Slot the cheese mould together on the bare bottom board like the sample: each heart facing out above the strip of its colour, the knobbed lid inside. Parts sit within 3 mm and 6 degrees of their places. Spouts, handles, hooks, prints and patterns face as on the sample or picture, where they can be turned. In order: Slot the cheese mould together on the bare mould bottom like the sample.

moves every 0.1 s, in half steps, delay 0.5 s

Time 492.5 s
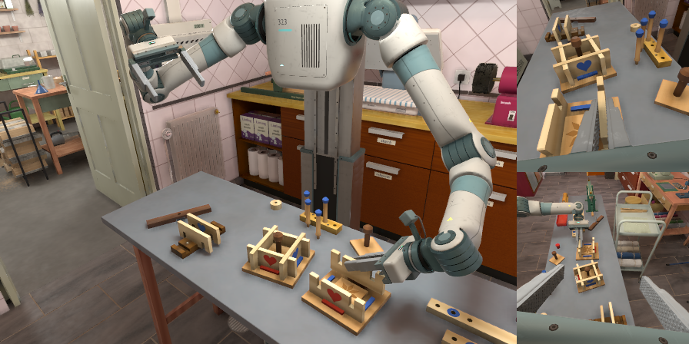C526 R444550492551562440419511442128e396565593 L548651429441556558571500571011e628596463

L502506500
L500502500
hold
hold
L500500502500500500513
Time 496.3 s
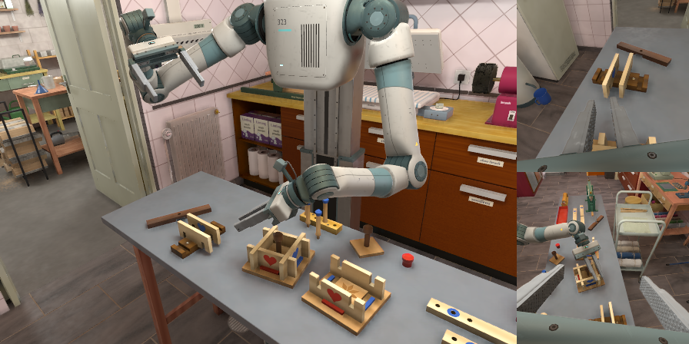C526 R444550492551562440419511442128e396565593 L476636459423557528533499594024e597617486

L428528539
L447532527498506500500
L470532517500502500500
L485526509
L496518504
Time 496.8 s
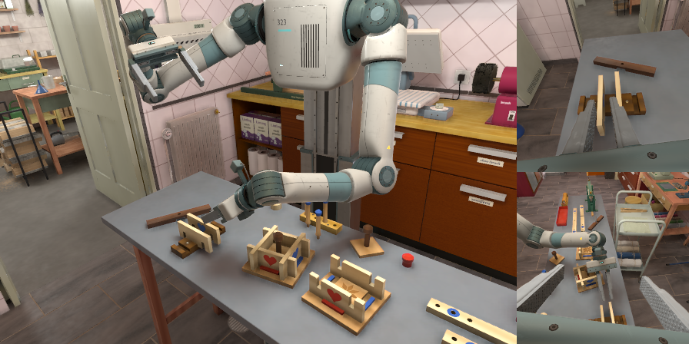C526 R444550492551562440419511442128e395565593 L452637472435557550561500579024e571613477

hold
hold
hold
hold
hold
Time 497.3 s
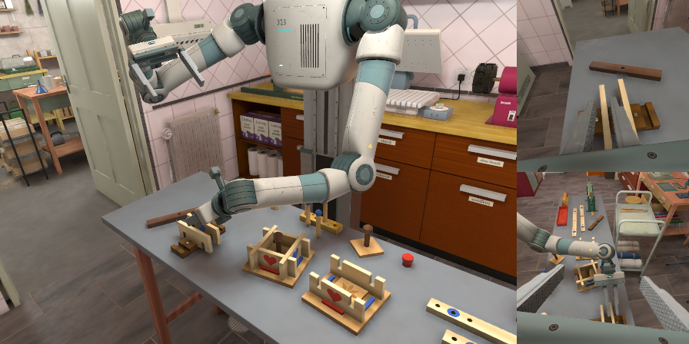C526 R444550492551562440419511442128e395565593 L441644478439558554566500575024e560610477

hold
L504498498
L506498499
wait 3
L502504502
L500510504
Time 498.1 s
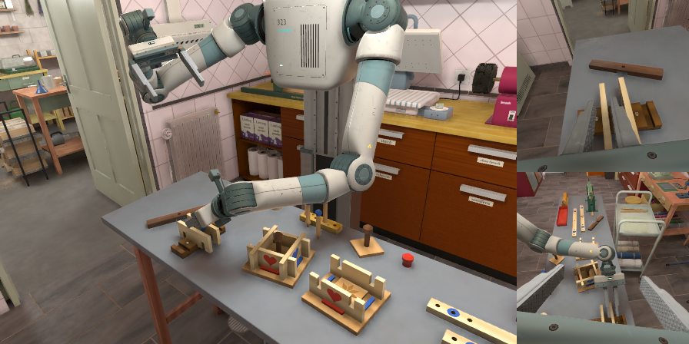C526 R444550492551562440419511442128e395565593 L441645478439558554566500575024e560610478

L495524508
L489534511
L487540515
L486538517
L487532515
L491526511
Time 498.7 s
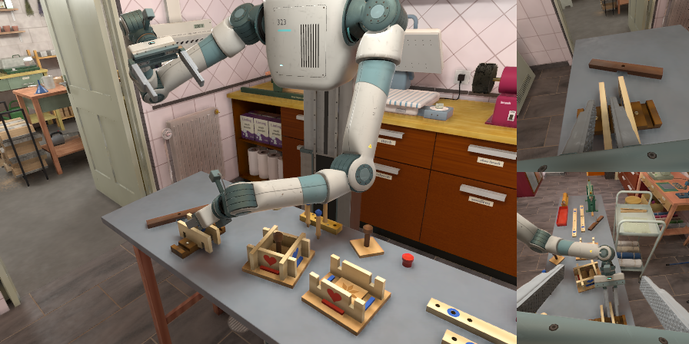C526 R444550492551562440419511442128e395565593 L441646478439558554566500575024e560611478

L493516509
L495510506
hold
hold
hold
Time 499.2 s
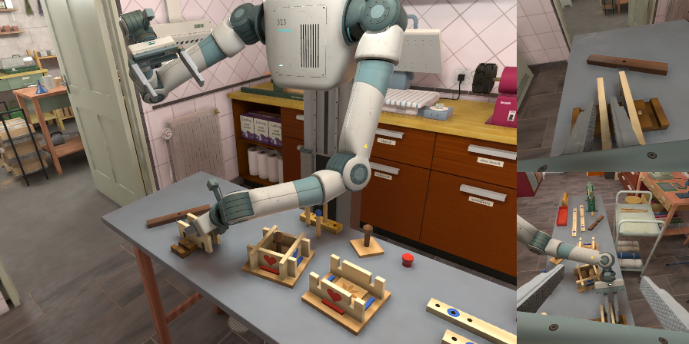C526 R444550492551562440419511442128e395565593 L438654481439557554566500575024e556611480

L504498500500500500476
hold
hold
hold
L502498502
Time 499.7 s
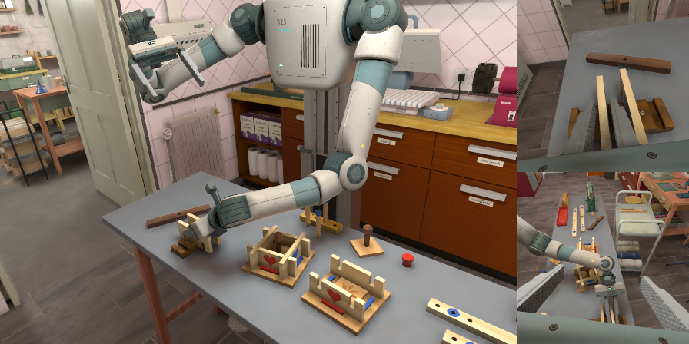C526 R444550492551562440419511442128e395565593 L437656482439557554566500575024e555611481

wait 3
L502488500e496500504
L504476500e496500502
L502454500
L504436500
L504416498500498500500
L513400495500496500500
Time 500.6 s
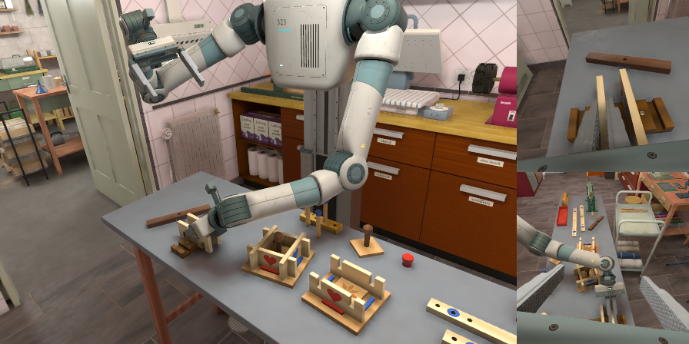C526 R444550492551562440419511442128e395565593 L437656482439558554566500575011e555611481

L532398481500486500500e535506491
L558408463502474500500e564518504
L581434447502462502500e591528519
L594456441502458502500e604530528
L600476437500454502500
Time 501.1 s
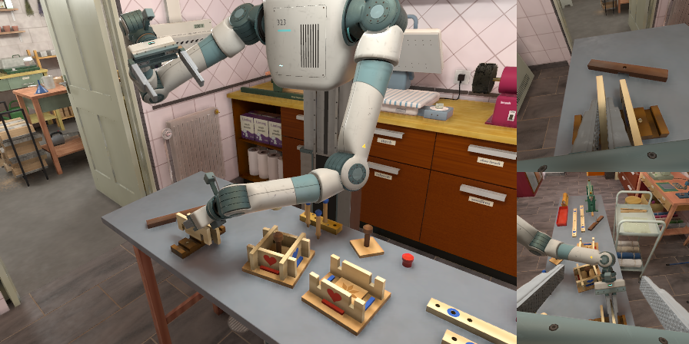C526 R444550492551562440419511442128e395565593 L437645482438558553565500576011e557610479

L600488437500454500500
L601496435500454500500
L601498435500454500500e593518553
L601498435500454500500e587516560
L603498435500454500500e580512566
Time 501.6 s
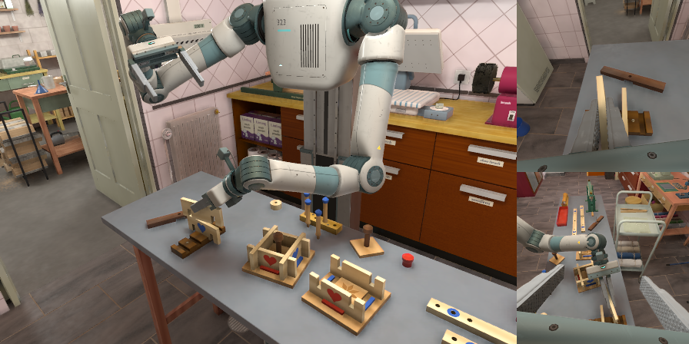C526 R444550492551562440419512442128e396565593 L450630473428558539547500588011e575616483

L603498435500454500500e574508565
L605500434500452500500
L605500434500452500500
L607500436500452500500
L607500436498454500500
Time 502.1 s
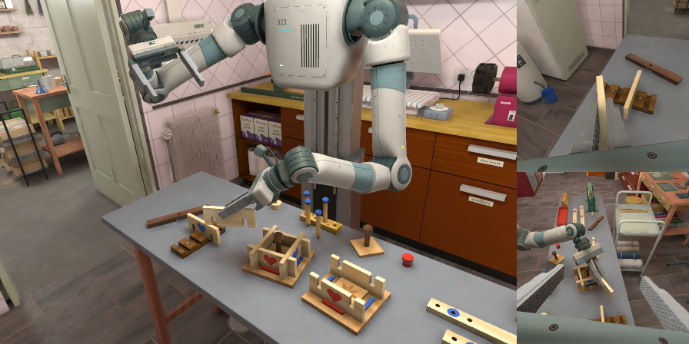C526 R444550492551562440419512442128e396565593 L469629461420558516519500598011e592619491

L607500436498454500500e535500572
L607500434498454500500e523500573
L609500436500452500500e513500572
L609504436500452500500
L608508438500454500500
